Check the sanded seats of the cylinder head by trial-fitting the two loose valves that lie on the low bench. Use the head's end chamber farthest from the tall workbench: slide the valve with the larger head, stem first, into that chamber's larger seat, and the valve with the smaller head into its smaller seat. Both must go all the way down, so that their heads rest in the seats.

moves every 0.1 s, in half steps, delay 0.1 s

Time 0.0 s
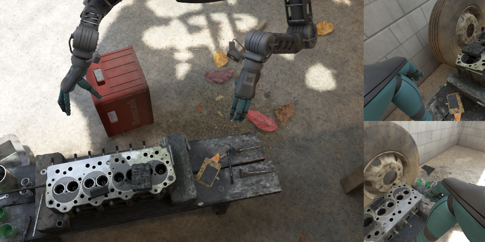C562 R413774407525590463414503449096t515488623i521606624m504606625r487607622e417769520 L544772407486598490518513598096t515512623i521394624m504394625r487393622e614777485

hold
B504500500
B515500500
B531500500
B545500500
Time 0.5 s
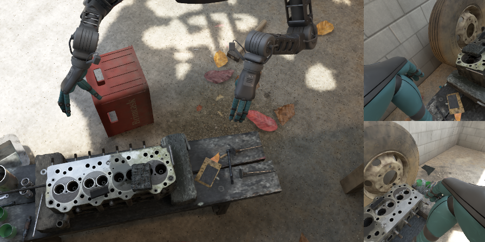C562 R414774403525590464414503449096t515488623i521606624m504606625r487607622e418769515 L545772404485598490518512598096t515512623i521394624m504394625r487393622e615777480

B556500500
B563500500
B565500500
B561500500
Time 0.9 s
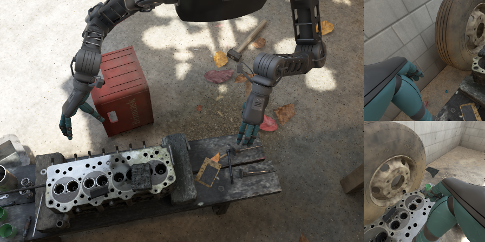C562 R420773377525589463414503449096t515488623i521606624m504606625r487607622e423769491 L550772378486598490518513598096t515512623i521394624m504394625r487393622e620777456

B553501500
B542501500
B528500500
hold
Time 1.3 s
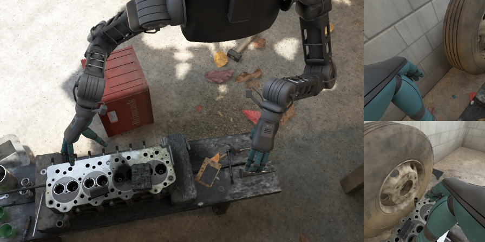C562 R424773358525589463414503449096t515488623i521606624m504606625r487607622e427769473 L555772359486598490518513597096t515512623i521394624m504394625r487393622e624777439

hold
hold
hold
hold
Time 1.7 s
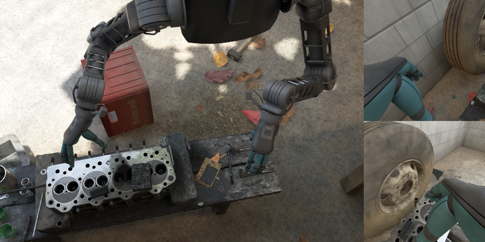C562 R423774361525590464414503449096t515488623i521606624m504606625r487607622e427769473 L554772361486598490518512598096t515512623i521394624m504394625r487393622e624777439

hold
hold
hold
hold
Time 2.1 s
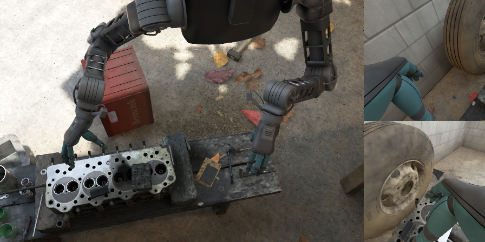C562 R423774360525590463414503449096t515488623i521606624m504606625r487607622e427769473 L554772360486598490518513598096t515512623i521394624m504394625r487393622e624777438

hold
hold
R499494498 L499494498
R500482500e500482500 L500482500e500482500
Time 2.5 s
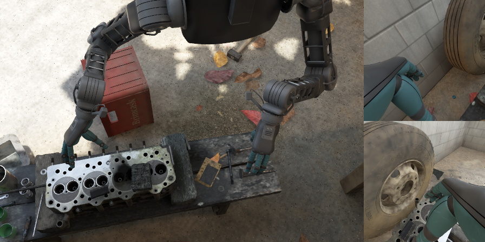C562 R423773359525590463414503449096t515488623i521606624m504606625r487607622e427769473 L554772360486598490518513598096t515512623i521394624m504394625r487393622e624777438

R500464500e500464500 L501464502e500464500
R500454500e501452502 L500454500e501452502
R500456500e501454502 L500456500e501454502
R500464500e501460502 L500464500e501462502
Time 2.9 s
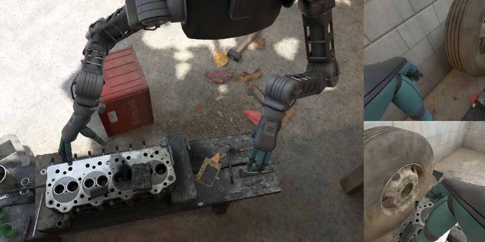C562 R423766359525590463414503449096t515488623i521606624m504606625r487607622e426763472 L554765360486598490518513598096t515512623i521394624m504394625r487393622e624771438

Re501478502 Le501478502
L500496500
hold
R500498500
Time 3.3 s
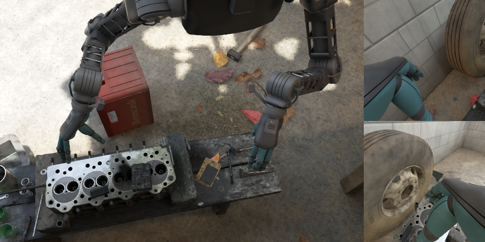C562 R423763360525590463414503449096t515488623i521606624m504606625r487607622e427758473 L554761360486598490518513598096t515512623i521394624m504394625r487393622e624766438

hold
R500498500
hold
Ri501500500r500494501
Ri502500500m501500500r500467498
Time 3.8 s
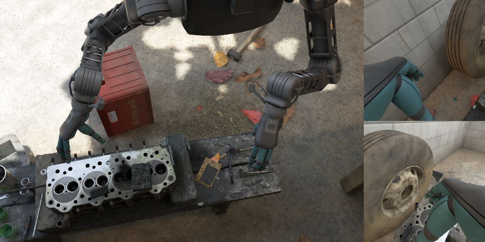C562 R423763360525590463414503449096t515488623i521606624m504606625r487606622e427758473 L554761360486598490518513598096t515512623i521394624m504394625r487393622e624766438

Rm502500500r502439474
Ri502500500m502500500r502447453
Rr504474452
Rr501494475
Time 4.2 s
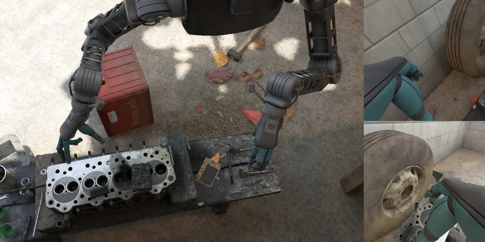C562 R423763360525590463414503449096t515488623i524605624m506606625r490541577e427758473 L554761360486598490518513598096t515512623i521394624m504394625r487393622e624766438

hold
Rr500500495
R508502499500496500500t500510501i500486501m500489500 L513500501497498499500
R524508495497486499500t500512501i500485501m500488500 L541502501489492498500
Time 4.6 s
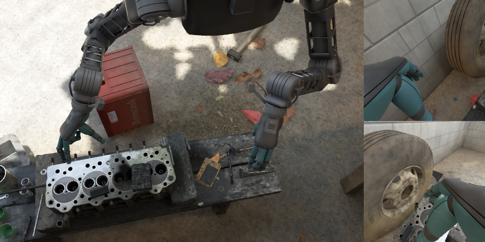C562 R424763359526590463415503448096t515491624i524601625m506603625r490540567e427758473 L555761360486598489518513598096t515512623i521394624m504394625r487393622e625766439

R542514492493474498500t500513501i500488500m500488500 L571504501481486496500
R555518494492466497500t500512500i500489500m500488500 L594508505476480494500
R562518493492462497500t500512500i500488500m500488500 L604514509472478494500
R560518490490462497500t500512500i500489500m500488500 L603522512469478493500
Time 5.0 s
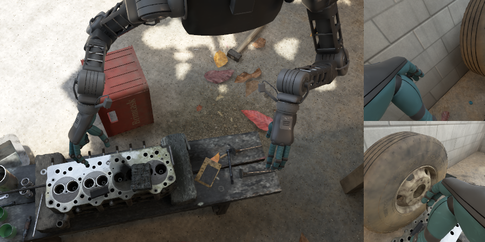C562 R433765358533588465425502434066t515506625i524585626m506588625r490540566e428758475 L569762360490596475508525596096t515512623i521394624m504394625r487393622e633767447

R560518488490462495500t500510500i500495500m500495500e496492512 L600530515471478492500
R560520490490462495500t500503500i500497500m500495500 L600536519472478494500
R563518491490462497500t500503500m500496500 L597542525472478494500
R567520491490462497500t500503499i500497499m500497499 L592550529474480493500
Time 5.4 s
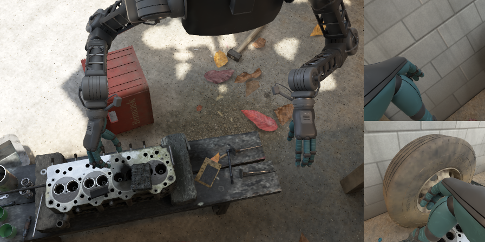C562 R447769356545584471449498414047t515516625i524576626m506578625r490540566e427756478 L593769363501588453494547588096t515512623i521394624m504394625r487393622e647765475

R574522493492460497500t500502500i499500500m500498500 L586558533474480493500e517476611
R584526495492460497500i500501500 L580564536474480495500
R592528501492462497500 L573566538476482494500
R601530506492466497500 L569566540479484495500
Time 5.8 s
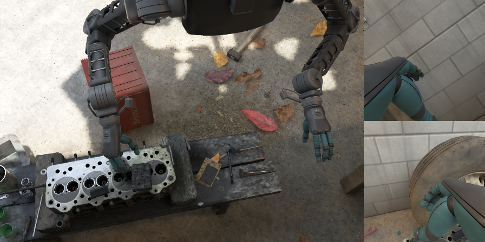C562 R464774355553582480474493404044t515518624i524576625m506576625r490540566e425755475 L610781369511579439485562577096t515512623i521394624m504394625r487393622e648761496

R607532510492470497500 L561560536481486495500
R609532516492474497500 L551552532485488495500e462502557
R608532518495476498500 L536536521490490497500e471502537
R609532520495480498500 L519518510495494498500e485502517
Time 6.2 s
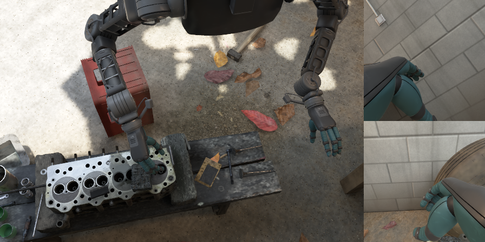C562 R486781358558580487493489401044t515518624i524576625m506576625r490540566e427758472 L620791376518572433481570569096t515512623i521394624m504394625r487393622e641761509

R607532521495482498500 L507504502497498499500
R607534523497484497500
R606538524497484499500
R603544522497484499500
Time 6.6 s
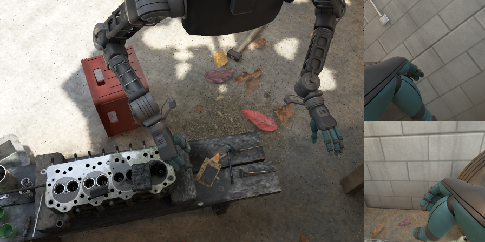C562 R508788363560579492505486401044t515518624i524576625m506576625r490540566e435765470 L621792376519571432481570568096t515512623i521394624m504394625r487393622e640761510

R598552520497486499500
R589564519497488499500
R580576518497488499500
R569590516497490499500
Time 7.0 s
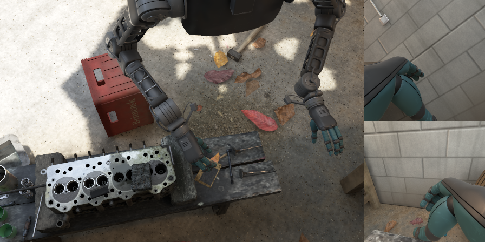C562 R527800367561579496514484402044t515518624i524576625m506576625r490540566e444770468 L621792376519571432481570568096t515512623i521394624m504394625r487393622e640761510

R556596513497494499500
R542598509
R530594506500498500500
R519582504
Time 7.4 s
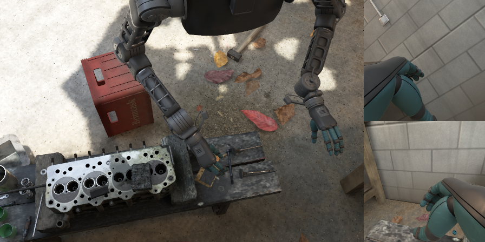C562 R537820369562579497517483403044t515518624i524576625m506576625r490540566e450773466 L621792376519571432481570568096t515512623i521394624m504394625r487393622e640761510

R509558501
R502528499
hold
R498500501 L500500500
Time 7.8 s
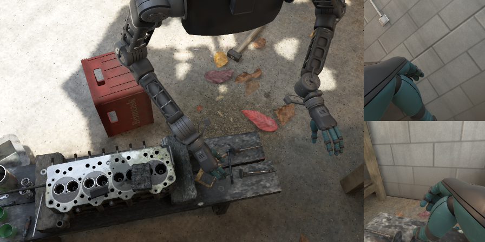C562 R538828369562579497518483403044t515518624i524576625m506576625r490540566e451774464 L621792376519571432481570568096t515512623i521394624m504394625r487393622e640761510

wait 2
R500500500
R511510502501500497500
R532528505505500492500
R552544508508500488500
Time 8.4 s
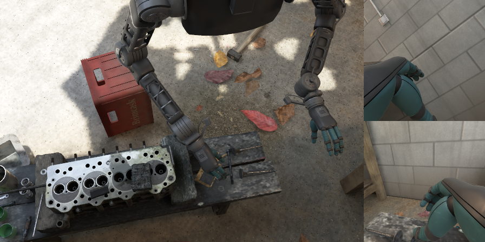C562 R541830370564577498517484403044t515518624i524576625m506576625r490540566e452775463 L621792376519571432481570568096t515512623i521394624m504394625r487393622e640761510

R566554509509500486500
R568560510511502485500
R561568509510502487500
R552570508509500490500
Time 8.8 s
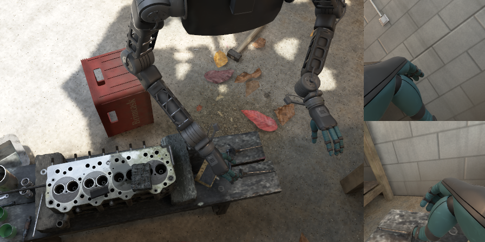C562 R553840372570571503515489402044t515518624i524576625m506576625r490540566e457777458 L621792376519571432481570568096t515512623i521394624m504394625r487393622e640761510

R541568506506500493500
R527560503
R516550502
R510538503
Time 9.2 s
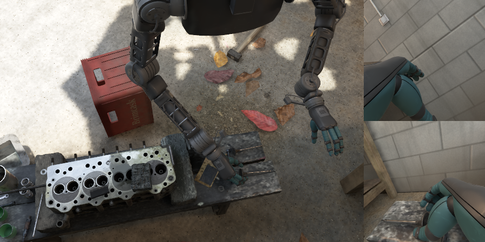C562 R561854373573568505515491402044t515518624i524576625m506576625r490540566e463778445 L621792376519571432481571568096t515512623i521394624m504394625r487393622e640761510

R504526500
R502516499
hold
hold
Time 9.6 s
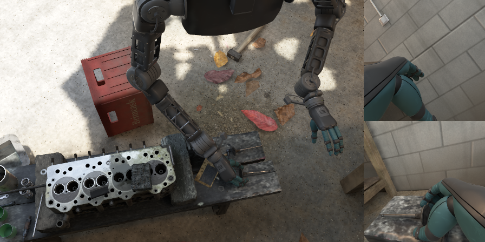C562 R562857373573568505515491402044t515518624i524576625m506576625r490540566e464778441 L621792376519571432481570568096t515512623i521394624m504394625r487393622e640761510

R499502503m500501500
hold
Rm500501500
R500504500
R500506500
